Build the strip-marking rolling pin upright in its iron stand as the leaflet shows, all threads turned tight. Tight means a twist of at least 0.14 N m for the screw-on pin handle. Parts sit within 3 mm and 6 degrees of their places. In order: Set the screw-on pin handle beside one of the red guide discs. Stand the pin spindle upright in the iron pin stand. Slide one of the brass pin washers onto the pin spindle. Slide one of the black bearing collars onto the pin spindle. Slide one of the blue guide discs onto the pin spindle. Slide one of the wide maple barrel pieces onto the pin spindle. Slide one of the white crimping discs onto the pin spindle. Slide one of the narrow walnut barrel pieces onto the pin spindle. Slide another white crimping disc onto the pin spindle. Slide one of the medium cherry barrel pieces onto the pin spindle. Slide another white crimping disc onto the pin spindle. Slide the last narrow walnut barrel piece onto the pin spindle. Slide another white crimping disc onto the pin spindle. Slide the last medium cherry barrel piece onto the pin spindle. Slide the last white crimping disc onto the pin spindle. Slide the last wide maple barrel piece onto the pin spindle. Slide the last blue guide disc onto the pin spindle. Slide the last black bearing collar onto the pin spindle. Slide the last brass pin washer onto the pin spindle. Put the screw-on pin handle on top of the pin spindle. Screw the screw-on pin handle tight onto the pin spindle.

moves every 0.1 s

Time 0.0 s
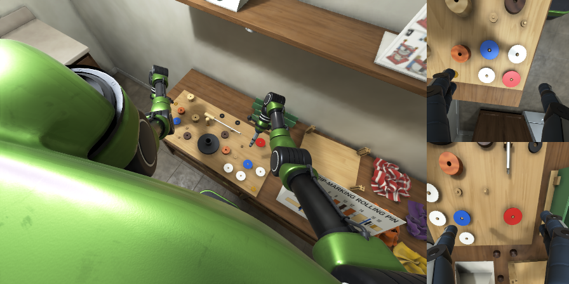C566 R562706352500600500549500587126t500425646i512574647m488574647e562624285 L420706394500600500452500412126t500575645i512426647m488426647e447634326

R500499498 L501499498
R505498501504498501500 L507498501502503499500
R513497506509496501500 L518497505504509498500
R525496513517492503500 L535495511507517495500
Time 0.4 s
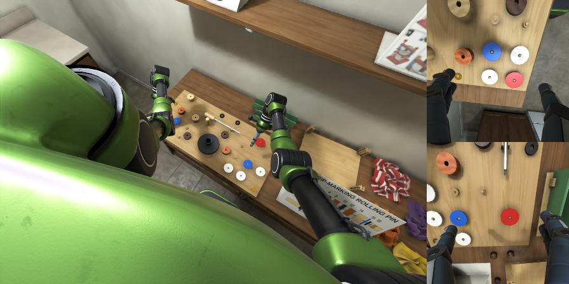C566 R564705354499600505546496588126t500425646i512574647m488574647e563625284 L423706396501600502447503415126t500575645i512426647m488426647e448635325

R537494520525489504500 L552493516510525493500
R547491522530485503500 L565491518512531492500
R551487522533481502500 L572489517513536491500
R552483517534478499500 L574487513513538491500
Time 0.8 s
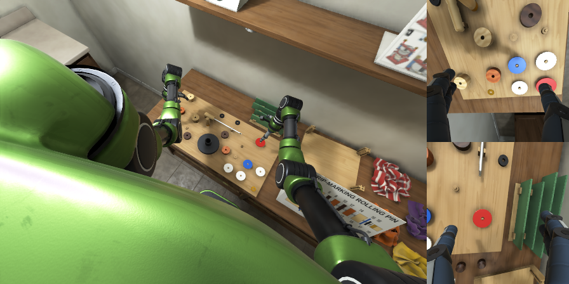C566 R578702363491593536532468589126t500425646i512574647m488574647e568632276 L444703402513598512422518439126t500575645i512426647m488426647e454639320

R550479512533476496500 L574485509513539491500
R547475505531474492500 L573483503512539492500
R544473499529473489500 L572482498512539493500
R540473491526471487500 L569481492512539494500
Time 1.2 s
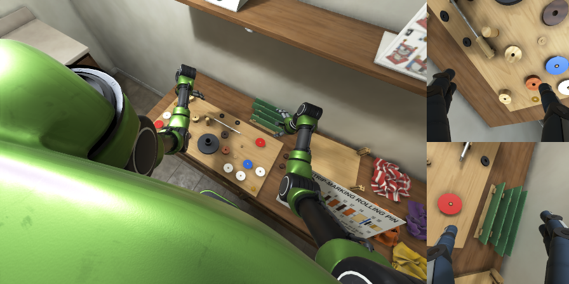C566 R593694366483576562503437578126t500425646i512574647m488574647e572638265 L467698405527595516407530481126t500575645i512426647m488426647e461643313

R536474485523470484500 L566480487512539495500
R531475478520470482500 L563479482512539496500
R527476473518469480500 L559478477512540497500
R522478468515469478500 L553479472511540498500
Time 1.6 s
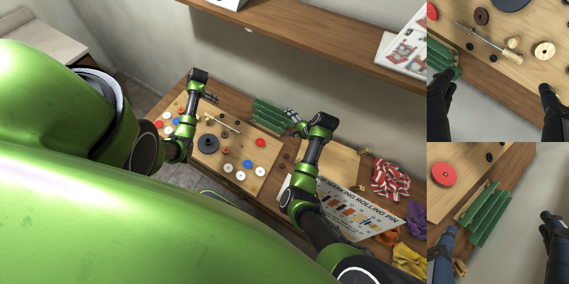C566 R602687361475566571471425559126t500425646i512574647m488574647e573644254 L486692401537592515408534521126t500575645i512426647m488426647e465647304

R519481465512469476500 L547479468512540500500
R515484461508469475500 L540479464512539501500
R512486458505469474500 L534479461512539503500
R509488455503469474500 L526479458513539504500
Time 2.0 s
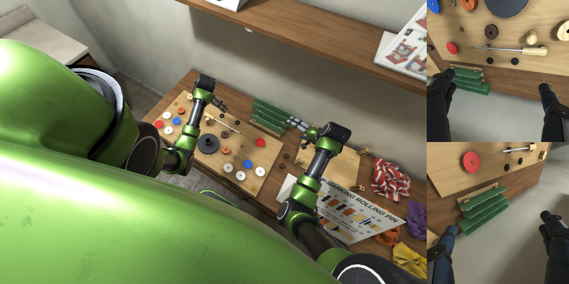C566 R608681348467567567431435531126t500425646i512574647m488574647e570648244 L502685389541591508431525567126t500575645i512426647m488426647e465650294

R508491453501469473500 L518480456513538506500
R506493450498469473500 L508481454513537507500
R505494449496470472500 L500482453513536509500
R504494447493471472500 L494484458512531509500
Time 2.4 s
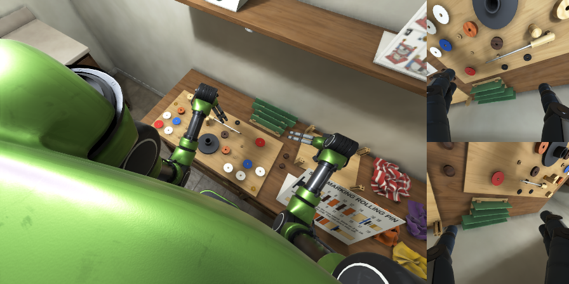C566 R610679332468577555408460503126t500425646i512574647m488574647e566651234 L505679374535593506463508593126t500575645i512426647m488426647e462653281

R504494447491471472500 L491487466510524508500
R503494447490472473500 L492491478506516505500
R502494448489473474500 L495495488503508503500
R502494454489477477500 L498498495
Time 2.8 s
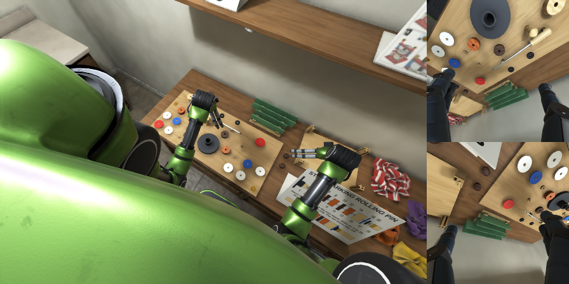C566 R612677315480590538404489476126t500425646i512574647m488574647e560653225 L503676368530595506480500598126t500575645i512426647m488426647e459653272

R501495463491482481500
R501496475494489488500
hold
R500499494498498498500
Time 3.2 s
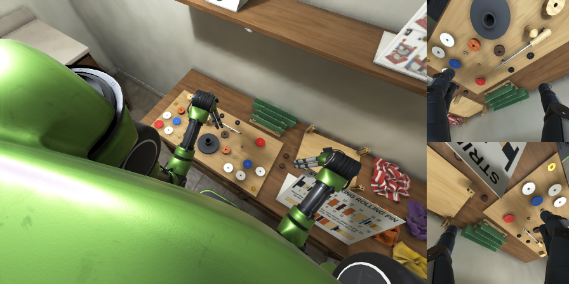C566 R613676307488595530407500464126t500425646i512574647m488574647e556653219 L503676367530595506480500598126t500575645i512426647m488426647e458653272

hold
hold
hold
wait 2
R499499498 L499499498
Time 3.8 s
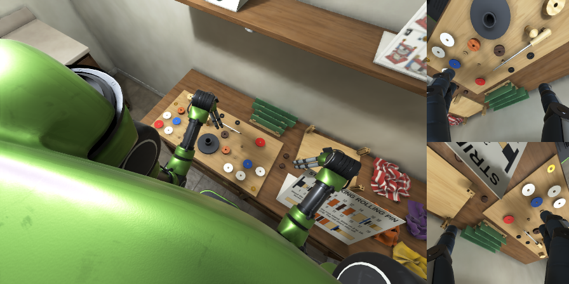C566 R613676307488595529407500464126t500425646i512574647m488574647e556653219 L503676367530595506480500598126t500575645i512426647m488426647e458653272

R498499498
L499499498
hold
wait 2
B500503500
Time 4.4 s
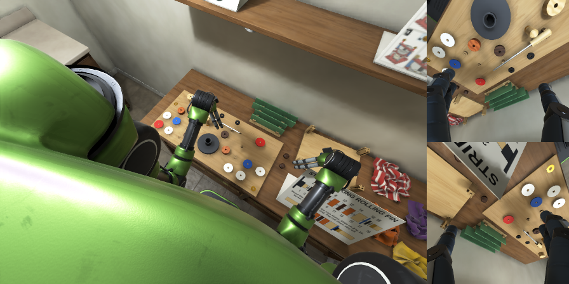C566 R612676307488595529407500464126t500425646i512574647m488574647e555653219 L503676367530595506480500598126t500575645i512426647m488426647e458653271

B499511499
B497522497
B495534496
B494544495
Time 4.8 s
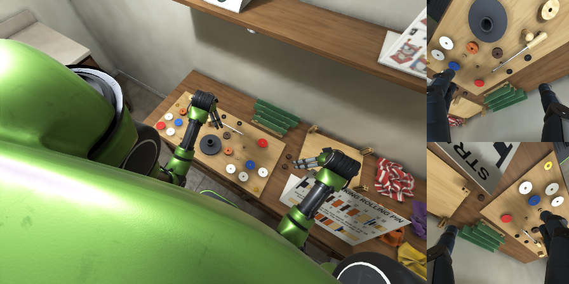C566 R611677307488595529407499464126t500425646i512574647m488574647e552653219 L501676367529595507480499598126t500575645i512426647m488426647e455653272

B493552494
B493558493
B492562493
B492564493
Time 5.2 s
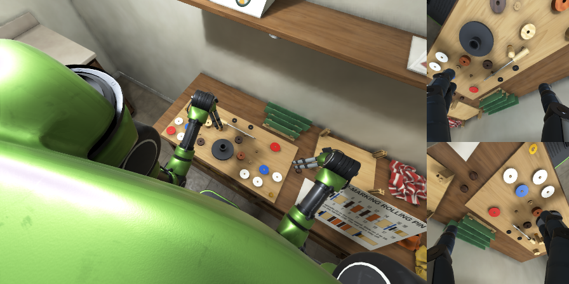C566 R612676307488595529407500464126t500425646i512574647m488574647e552653220 L502676367530595506480500598126t500575645i512426647m488426647e455653273

B492563493
R500499499 B492561493
B493557493
B493551494
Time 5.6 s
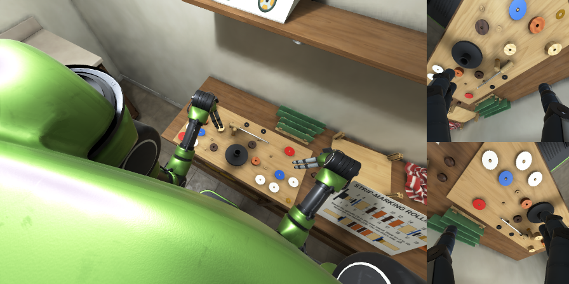C566 R613676307489595529407500464126t500425646i512574647m488574647e556653218 L503676367530595506480500598126t500575645i512426647m488426647e459653271

B494543495
B496533496
R503501497501500500500 B498522497
B499511499
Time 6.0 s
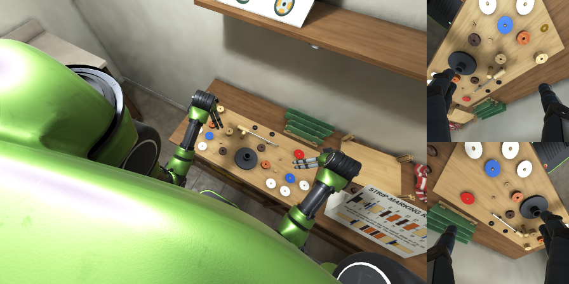C566 R614676306489595529407500464126t500425646i512574647m488574647e558653218 L504676367531595506480500598126t500575645i512426647m488426647e461653271

hold
hold
R501499498
hold
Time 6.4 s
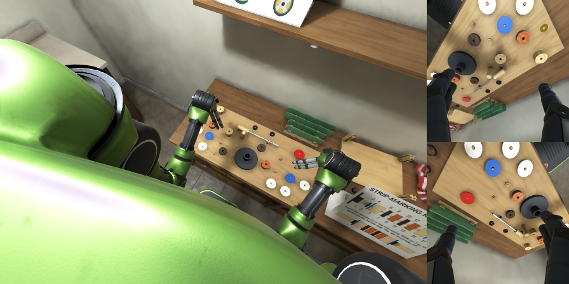C566 R612676307489595529407500464126t500425646i512574647m488574647e554653219 L502676367530595506480500598126t500575645i512426647m488426647e457653272

hold
hold
hold
hold
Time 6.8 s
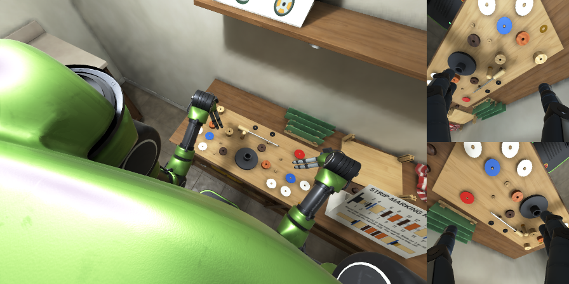C566 R613676307489595529407500464126t500425646i512574647m488574647e556653218 L503676367530595506480500598126t500575645i512426647m488426647e459653271

hold
hold
R500502499 L500502499
R499508499e500509500 L499509499e500509500
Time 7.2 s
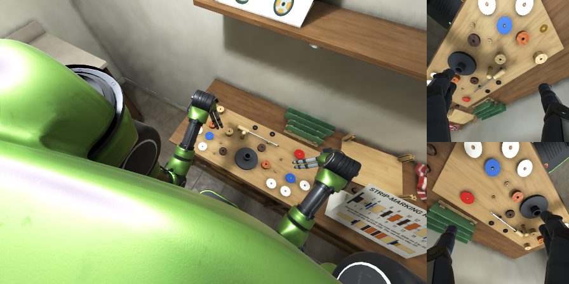C566 R612676307489595529407500464126t500425646i512574647m488574647e555653218 L502676367530595506480500598126t500575645i512426647m488426647e458653272

R499518499e500518500 L499518499e500518500
R499527499e500526500 L499527499e500526500
R499532499e499528499 L499532499e500528499
R500532499e499528499 L500532499e500528499
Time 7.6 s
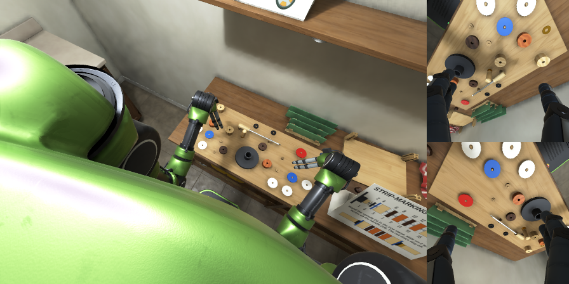C566 R613677307489595529407500464126t500425646i512574647m488574647e555653218 L503677367530595506480500598126t500575645i512426647m488426647e458653271

R500529499e500528500 L500529499e500528500
R500527499e500528501 L500527499e500528501
R499527499e500528501 L499527499e500528501
R499526499e501528501 L499526499e500528501
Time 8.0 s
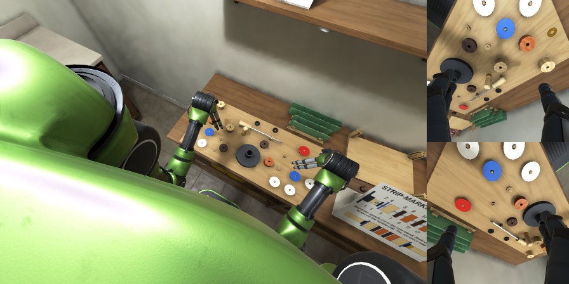C566 R613678307489595529407500464126t500425646i512574647m488574647e555653218 L503678367530595506480500598126t500575645i512426647m488426647e458653271

R499521499e502528502 L499521499e501528503
R499513499e502520502 L499513499e501520503
hold
hold
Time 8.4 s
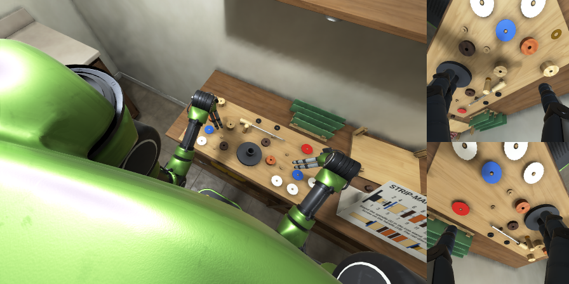C566 R612676307489595529407500464126t500425646i512574647m488574647e555653218 L502676367530595506480500598126t500575645i512426647m488426647e458653271

L500500499
hold
R500500499
hold
R496501504t500507500i500493500m500493500
R487502512500498500500t500512500i500488500m500488500
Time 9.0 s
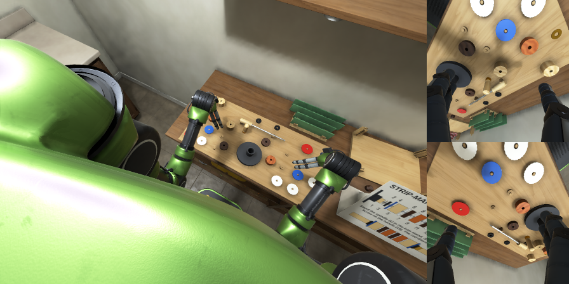C566 R612676307489595529407500464126t500427646i512572647m488572647e555653218 L503676367530595506480500598126t500575645i512426647m488426647e458653271

R475505523500497500500t500511500i500489500m500489500
R463507535501495500500t500511499i500490499m500490499
R454509544501495500500t500511500i500489500m500489500
R449510549501494500500t500511500i500489500m500489500
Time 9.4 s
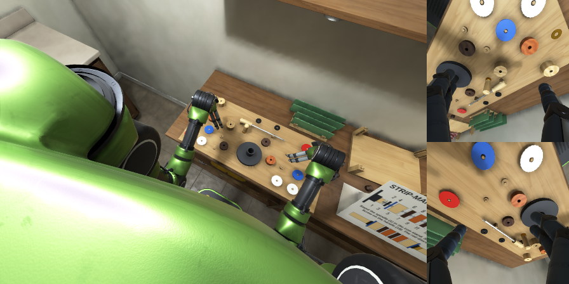C566 R602678317487595529408500460098t500442646i512557647m488557647e556653221 L503676367530595506480500598126t500575645i512426647m488426647e458653272

R447510550501494500500t500512500i500488500m500488500
R447510550501494501500t500511500i500489500m500489500
R448510550501494501500t500511500i500489500m500489500
R448510550501494501500t500512500i500488500m500488500
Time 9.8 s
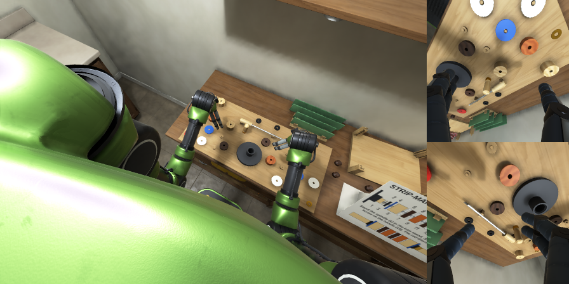C566 R585682333485595528411500454071t500455646i512544647m488544647e557653228 L503676367530595506480500598126t500575645i512426647m488426647e458653271

R448510550501493501500t500512500i500488500m500488500
R447510550501493501500t500512500i500488500m500488500
R447510550502493501500t500503499i500497499m500497499
R448510550502494500500t500513497i500490498m500490498
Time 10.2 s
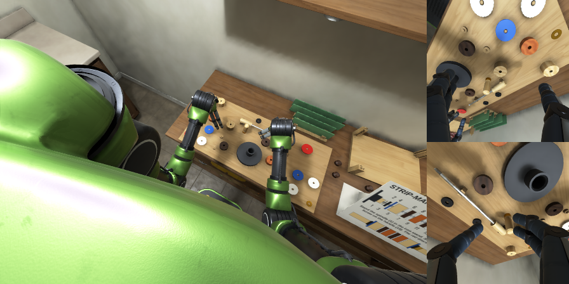C566 R568685349483594528415500447046t500468646i512531647m488531647e556651240 L503676367530595506480500598126t500575645i512426647m488426647e458653271

R450512548501494500500t500502500i500499500m500499500
R453515544501495500500t500512497i500491498m500491498
R461519536501495501500t500498501i500499501m500499501
R475524522t500506499i500495500m500495500
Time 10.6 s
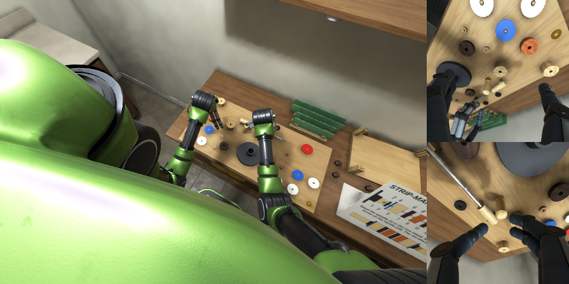C566 R552690364481594527418500442031t500477644i512525645m488525645e553647253 L503676367530595506480500598126t500575645i512426647m488426647e458653271

R488524510t500495502i500502501m500502501
R496517502
hold
hold
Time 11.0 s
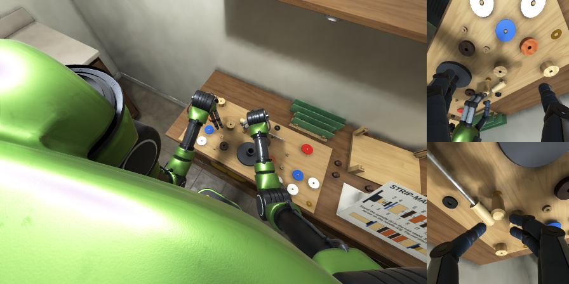C566 R549697367480594528419500441037t500472646i512526646m488526646e552646255 L503676367530595506480500598126t500575645i512426647m488426647e458653271

hold
hold
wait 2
R501499498
R502499499
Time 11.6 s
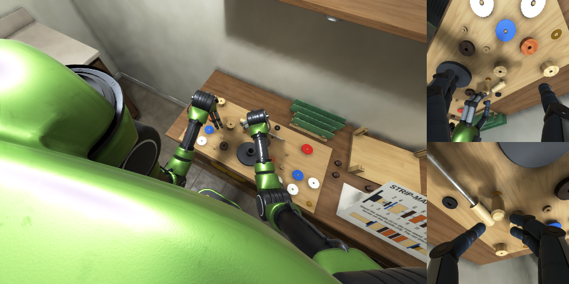C566 R549697367480594528419500441038t500472646i512527646m488527646e552646255 L503676367530595506480500598126t500575645i512426647m488426647e458653271

hold
R501499499
hold
hold
R499507498
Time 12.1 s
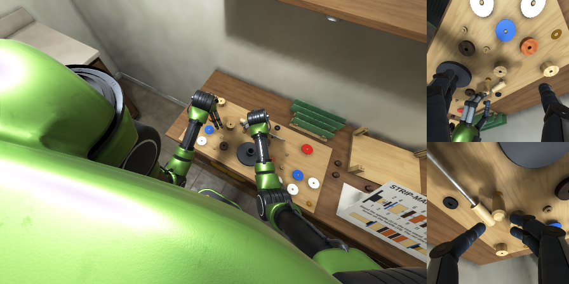C566 R549697367480594528419500441038t500472646i512527646m488527646e552646255 L503676367530595506480500598126t500575645i512426647m488426647e458653271

R499516498
R499524498
R500526499
R500525499
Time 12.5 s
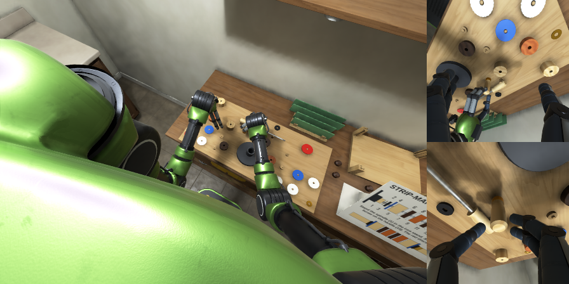C566 R549703367480594528419500441038t500472646i512527646m488527646e552646255 L503676367530595506480500598126t500575645i512426647m488426647e458653271

R500522499t500505500i500497500m500497500
R500515499i500496500m500496500
R500508499t500505500i500496500m500496500
R500503499t500505500i500496500m500496500
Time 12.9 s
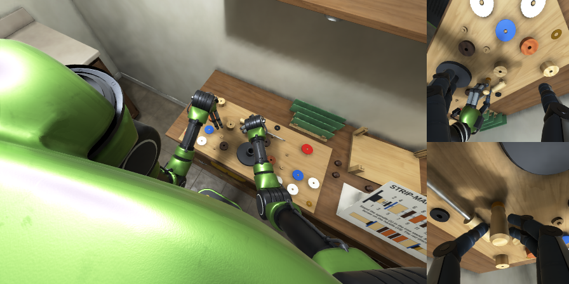C566 R549709367480594528419500441029t500477646i512523646m488523646e552645255 L503676367530595506480500598126t500575645i512426647m488426647e458653271

R500501499500501500500t500505500i500496500m500496500
Rt500505500i500496500m500496500
Rt500505500i500496500m500496500 Lt500496500i500504500m500504500
Rt500501499i500501500m500501500 Lt500488500i500512500m500512500
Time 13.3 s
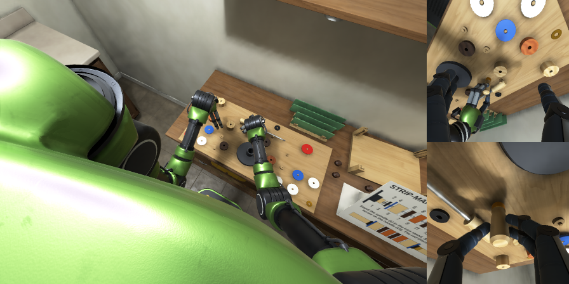C566 R549709367480594528419500442022t500481646i512520647m488520647e552645256 L503676367530595506480500598126t500574646i512427647m488427647e458653271

Rt500504498i500498499m500498499 Lt500488500i500512500m500512500
Rt500507497i500495498m500495498 Lt500489500i500511500m500511500
Rt500509497i500493498m500493498 Lt500489500i500511500m500511500
Lt500489500i500511500m500511500
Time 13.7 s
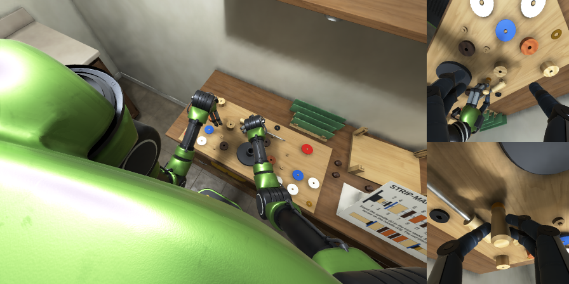C566 R549710367480594528419500442021t500482645i512520646m488520646e552645256 L503676367530595506480500598100t500559646i512442647m488442647e458653271

Lt500489500i500511500m500511500
Lt500489500i500511500m500511500
Lt500489500i500511500m500511500
Rt500507498 Lt500489500i500511500m500511500
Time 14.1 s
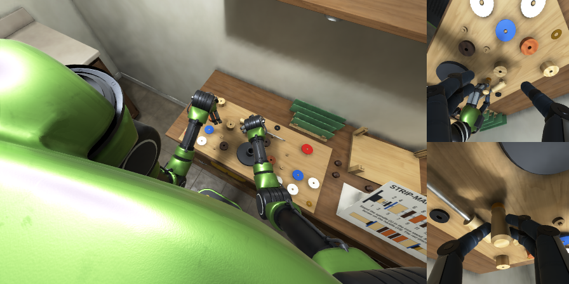C566 R549710367480594528419500442020t500483645i512520646m488520646e552645256 L503676367530595506480500598070t500544646i512457647m488457647e458653271

Lt500489500i500512500m500512500
Lt500488500i500512500m500512500
Lt500497499i500502499m500502499
Lt500493499i500505499m500505499
Lt500498500i500501500m500501500
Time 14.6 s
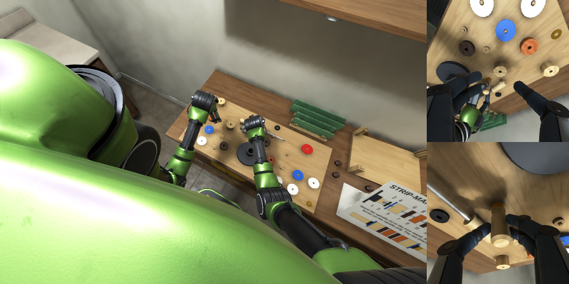C566 R549710367480594528419500442020t500483645i512520646m488520646e552645256 L503676367530595506480500598049t500533645i512467646m488467646e458653271

Lt500495500i500504500m500504500
Lt500499500
Lt500497500
Lt500501500
Lt500501500
Lt500501500
hold
R500497498
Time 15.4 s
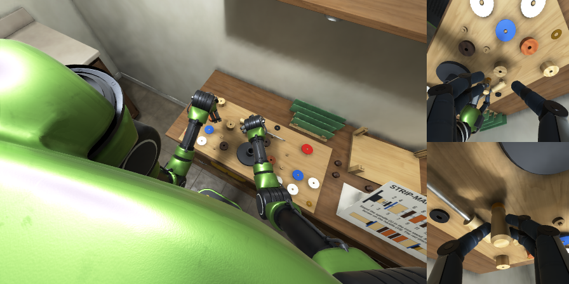C566 R549710367480594528419500442020t500483645i512520646m488520646e552645256 L503676367530595506480500598043t500530645i512471646m488471646e458653271

R500486498
R502473497
R511461492
R524457485500501500500 L501499499
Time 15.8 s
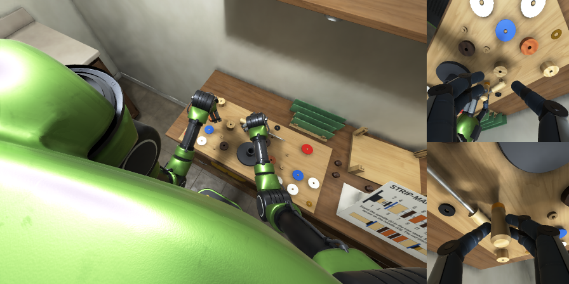C566 R551701366480594528419500442020t500483645i512520646m488520646e552646254 L503676367530595506480500598043t500530645i512471646m488471646e458653271

R540467475500502500500 L508502500501503503500
R552481468500503500500 L517506502501506507500
R560494463500503500500 L530511504502510511500
R563499462500503500500 L539515506502513515500
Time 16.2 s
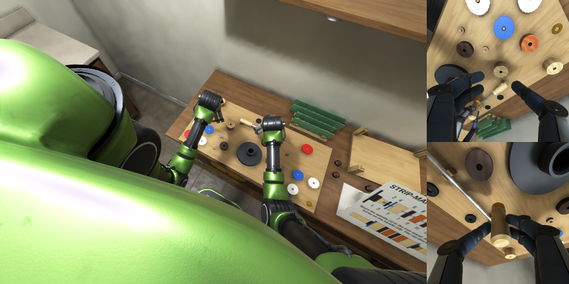C566 R567695356481594528417500444020t500483645i512520646m488520646e557649246 L508678368523597505487498599043t500530645i512471646m488471646e460653274

R563501461500503500500 L545517507503515517500
R563501461500504500500 L547518507503516518500
R563501460500504500500 L547518507504516518500
R563501461500504499500 L547518507504516518500
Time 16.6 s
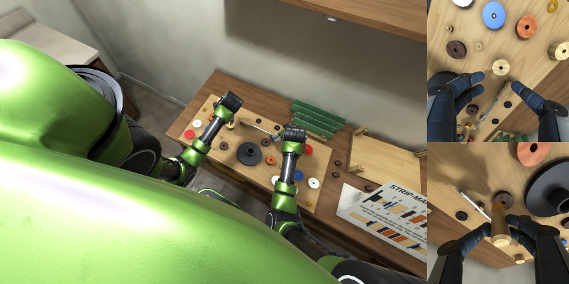C566 R588696344482594529415500448020t500483645i512520646m488520646e560651237 L523685371504600506506494600043t500530645i512471646m488471646e467652283

R563501461500503499500 L547519507504516517500
R562501461500503499500 L547519507503516517500
R562501461500503500500 L546519507503516518500
R562501461500504500500 L546519507503516518500
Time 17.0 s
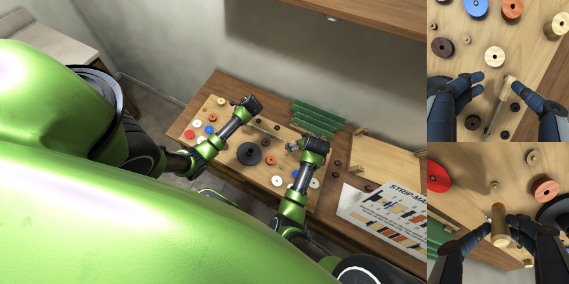C566 R609696333483594530413500450020t500483645i512520646m488520646e562652232 L537691374484598510525494597043t500530645i512471646m488471646e478649291

R562501461500504500500 L546519507503517518500
R562501461500504499500 L546519507503517517500
R562501461500504499500 L543522506503515516500
R560503463 L538526505503513514500
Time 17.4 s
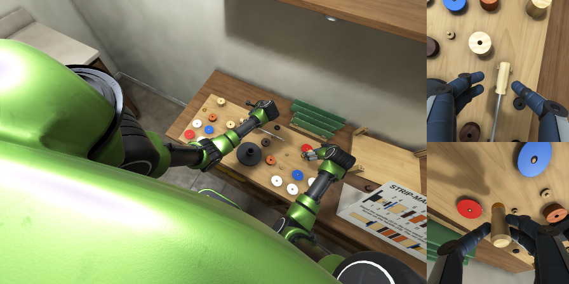C566 R629697320484594531411500454020t500483645i512520646m488520646e565652230 L551698377467593517543498590043t500530645i512471646m488471646e492643298

R550508469500503500500 L526529503502509509500
R537515476 L513528501501506505500
R521522485 L504521500
R509523493
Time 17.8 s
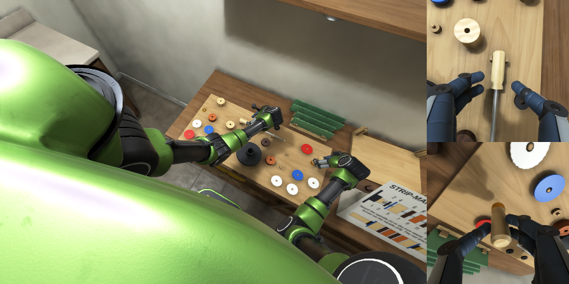C566 R641702313484594531410499456020t500483645i512520646m488520646e569651231 L556707378462590520549501587042t500530645i512471646m488471646e499638301

R502517497
R499509499
hold
hold
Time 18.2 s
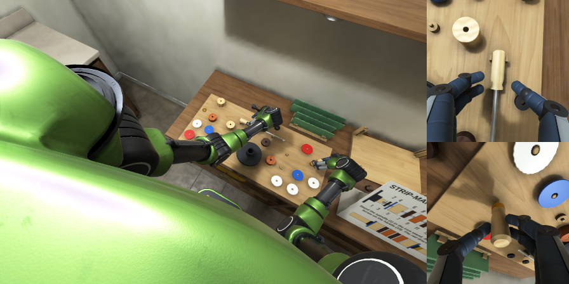C566 R642706313485594531410500456020t500483645i512520646m488520646e569651231 L557707378463590521549500587042t500530645i512471646m488471646e500637301

hold
L498499499
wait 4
R498499500 L499499500
hold
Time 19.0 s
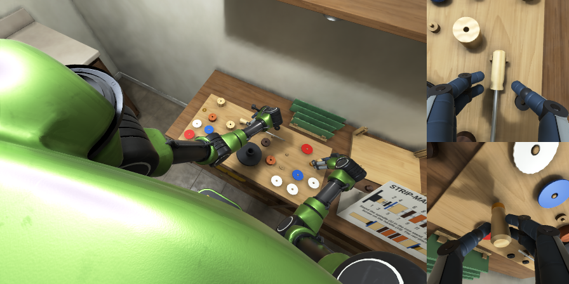C566 R642706313485594531410500456020t500483645i512520646m488520646e569651231 L556707378463590520549500587042t500530645i512471646m488471646e500638301

L498499501
R498499500
L498499500
hold
hold
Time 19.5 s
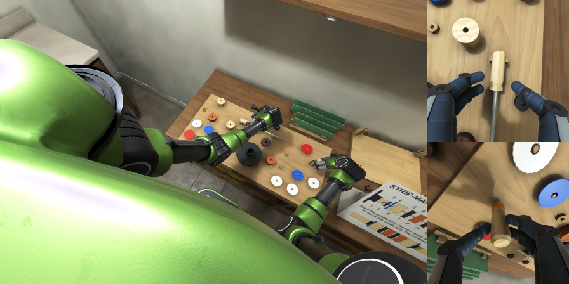C566 R641706313485594531410500456020t500483645i512520646m488520646e569651231 L556707378463591520549500587042t500530645i512471646m488471646e500638301

R499502500498500500500
R499505501497500500500
R499508501497500500500
R499508501497500500500
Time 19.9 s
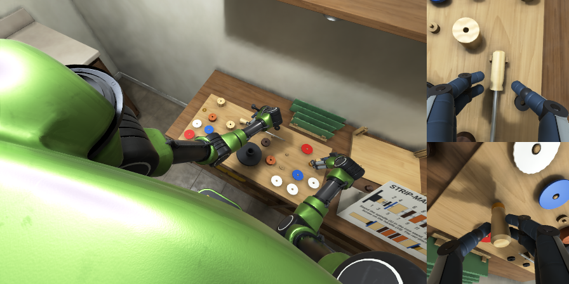C566 R641707314485594529410499456020t500483645i512520646m488520646e570651232 L556707378463591520549500587042t500530645i512471646m488471646e500638301

R499507500
Rt500504499m500495499
Rt500501500i500498500m500498500
R499500500t500499500i500501500m500501500
